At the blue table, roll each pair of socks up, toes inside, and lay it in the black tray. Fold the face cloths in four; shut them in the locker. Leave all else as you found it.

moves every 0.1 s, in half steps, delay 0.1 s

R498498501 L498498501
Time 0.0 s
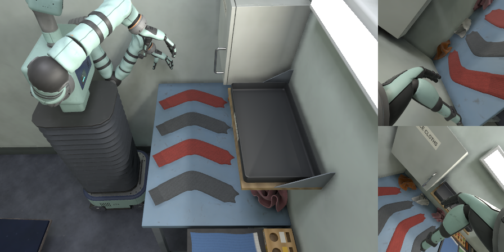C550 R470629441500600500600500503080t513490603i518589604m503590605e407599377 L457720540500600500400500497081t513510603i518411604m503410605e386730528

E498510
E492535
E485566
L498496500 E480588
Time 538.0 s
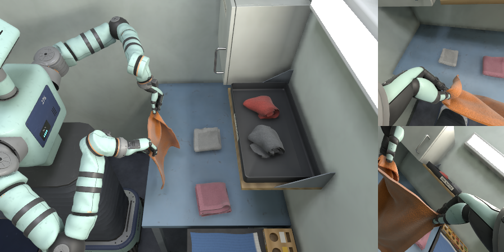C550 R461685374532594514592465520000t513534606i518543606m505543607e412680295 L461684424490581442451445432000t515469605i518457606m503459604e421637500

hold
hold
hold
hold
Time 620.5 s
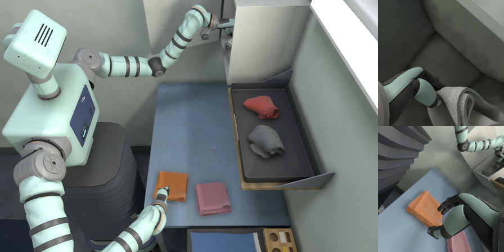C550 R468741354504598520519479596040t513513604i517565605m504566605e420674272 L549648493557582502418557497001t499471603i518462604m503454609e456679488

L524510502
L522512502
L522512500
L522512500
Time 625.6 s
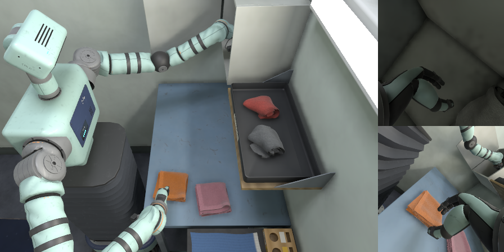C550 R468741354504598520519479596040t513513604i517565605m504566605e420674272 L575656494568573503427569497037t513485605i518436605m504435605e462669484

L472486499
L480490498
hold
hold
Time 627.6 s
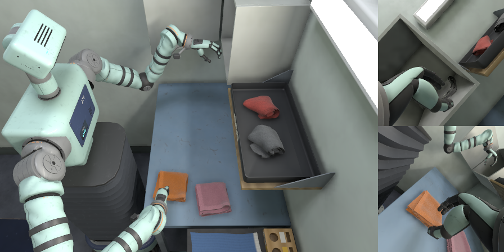C550 R468741354504598520519479596040t513513604i517565605m504566605e420674272 L521665479556582493419557512035t513485604i518437605m504437605e439702490

L461540450503522512500
L461540448503524512500
L465540446501524512500e481520492
L477548444501524510500e484522480
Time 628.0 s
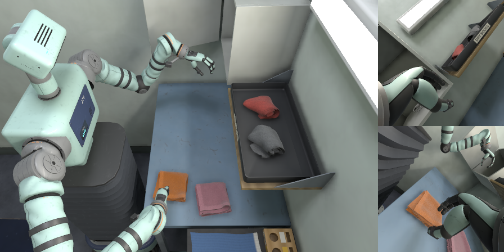C550 R468741354504598520519479596040t513513604i517565605m504566605e420674272 L513674467547587486417549527035t513485604i518437605m504437605e434706490

L492556439503526508500e486522475
L498558436505528509500e489520473
L498558436505528507500
L498558438503526506500
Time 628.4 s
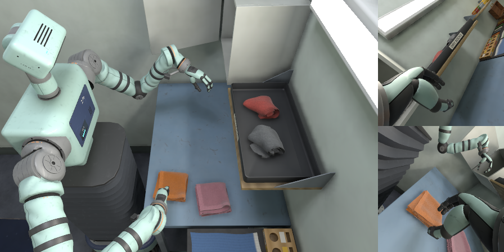C550 R468741354504598520519479596040t513513604i517565605m504566605e420674272 L511687453538591481421542545035t513485604i518437605m504437605e431711485

L498558438503526506500
L498556438505526507500
L498556438505526507500e499512468
L500556438503526506500
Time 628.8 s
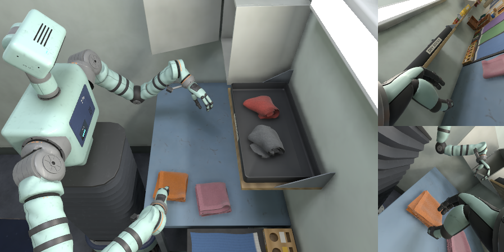C550 R468741354504598520519479596040t513513604i517565605m504566605e420674272 L511701439529593478430537561035t513485604i518437605m504437605e429714479

L500556438504526504500
L498556440506524505500
L498556438505524507500
L498556438505526507500e517492490
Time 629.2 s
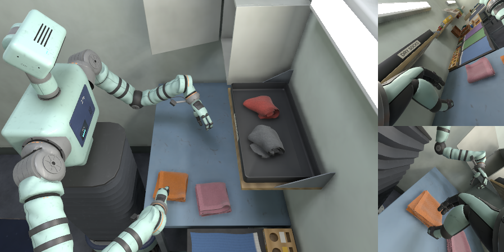C550 R468741354504598520519479596040t513513604i517565605m504566605e420674272 L511714425521595476442531575035t513485604i518437605m504437605e429716473

L500556440504526504500e519490490
L504552440506522499500e518492482
L506548440507518495500e520490484
L508544440507516493500e522488484
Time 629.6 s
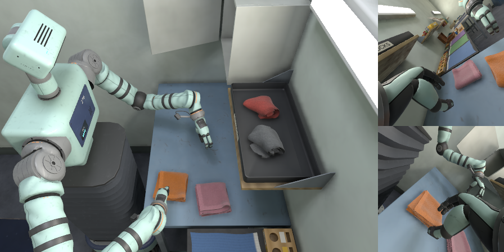C550 R468741354504598520519479596040t513513604i517565605m504566605e420674272 L511727410515596478456527586035t513485604i518437605m504437605e433714469

L510544441507516491500e527482487
L510544441507518491500e531478489
L510544441507518491500e536474485
L510544441505516490500e536470477
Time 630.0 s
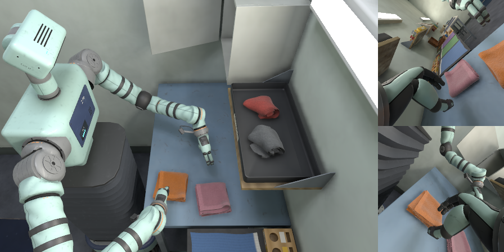C550 R468741354504598520519479596040t513513604i517565605m504566605e420674272 L514738397518597481470523592035t513485604i518437605m504437605e439710466

L511544443505516488500e535468467
L511544443507516489500e531472449
L509542445507516491500
L505522466
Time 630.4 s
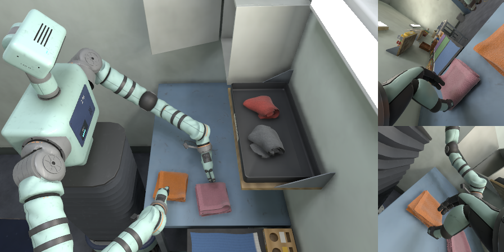C550 R468741354504598520519479596040t513513604i517565605m504566605e420674272 L517749383522596484483520597035t513485604i518437605m504437605e446704458

L501502490
L498496502
hold
hold
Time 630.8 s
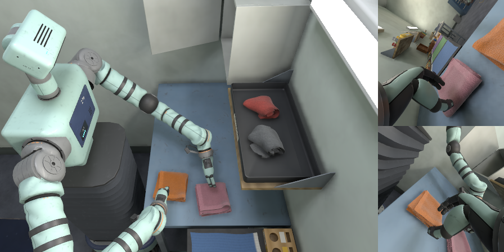C550 R468741354504598520519479596040t513513604i517565605m504566605e420674272 L517751380523596484486520597035t513485604i518437605m504437605e448702453

hold
hold
L498494502
hold
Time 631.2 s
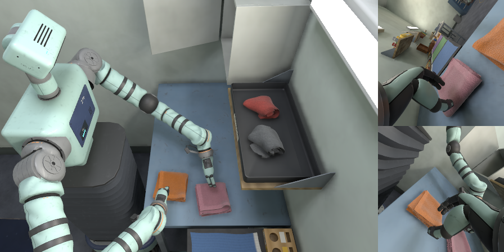C550 R468741354504598520519479596040t513513604i517565605m504566605e420674272 L517751380523596484486520597035t513485604i518437605m504437605e448702453

hold
hold
L498514502
L498530502
L498534502
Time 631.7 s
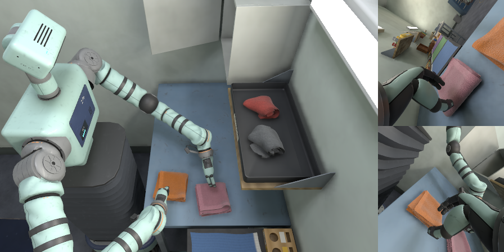C550 R468741354504598520519479596040t513513604i517565605m504566605e420674272 L517752381523596484486520597035t513485604i518437605m504437605e448703452

L498530502
L498522502
L498514502
L498510502
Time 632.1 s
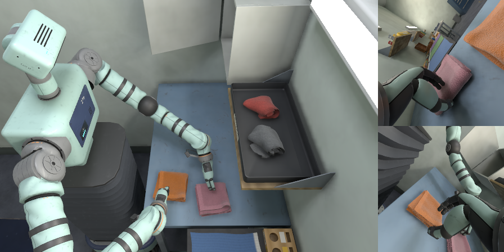C550 R468741354504598520519479596040t513513604i517565605m504566605e420674272 L517760381523596484486520597035t513485604i518437605m504437605e447703449

L498508502
L498504502
hold
hold
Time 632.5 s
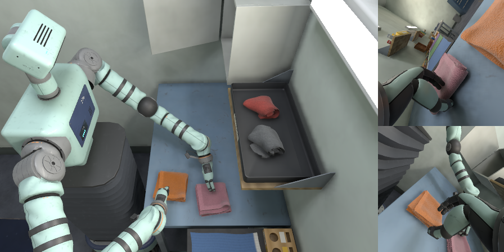C550 R468741354504598520519479596040t513513604i517565605m504566605e420674272 L517762380523596484486520597035t513485604i518437605m504437605e447702447

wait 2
Lm499499501
hold
Li500499501
hold
Lt500496500i500504500m500505500
L498500500498500500500t500495501i500506500
L498500500494500499500i500507500m501506500
L498500500492500499500t500496500i500506500m501506500
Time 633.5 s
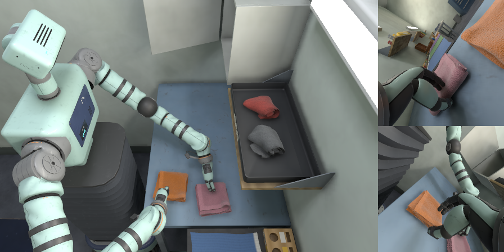C550 R468741354504598520519479596040t513513604i517565605m504566605e420674272 L517762380523596482486522597029t513482605i517440606m503440606e447702447

L498500500492500497500t500494500i500507500m500506500
L498500500490500497500i500508499m500506499
L498500500486500499500t500495499i500508499m500507499
L498500500484500498500t500494499i500508499m500507499
